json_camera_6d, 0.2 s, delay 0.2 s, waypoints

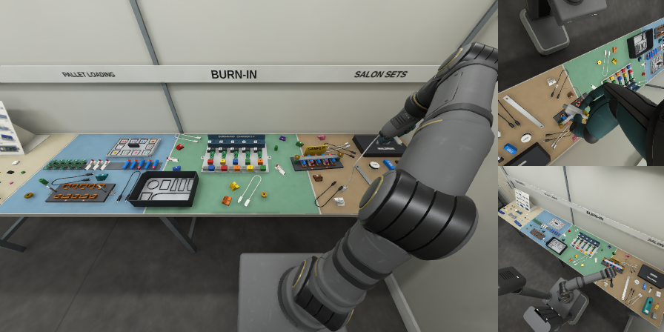R 425 -83 489, 59 19 79, -77 43 47, 0, tips 15 29 91, 16 46 92, 6 38 53. Base. Head 0 48. Camera 699, 0 -67 -74
{"arm": {"position": [0.425, -0.083, 0.489], "rotation": [0.248, 0.884, -0.395, -0.770, 0.428, 0.474], "gripper": 0.000, "thumb": [0.015, 0.029, 0.091], "index": [0.016, 0.046, 0.092], "middle": [0.006, 0.038, 0.053]}, "base": [0.000, 0.000, 0.000], "head": [0.000, 0.839]}

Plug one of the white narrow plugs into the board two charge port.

{"arm": {"position": [0.424, -0.084, 0.489], "rotation": [0.246, 0.883, -0.399, -0.768, 0.429, 0.475], "gripper": 0.001, "thumb": [0.017, 0.044, 0.082], "index": [0.019, 0.031, 0.082], "middle": [0.006, 0.038, 0.053]}, "base": [0.004, 0.035, 0.001], "head": [-0.001, 0.839]}
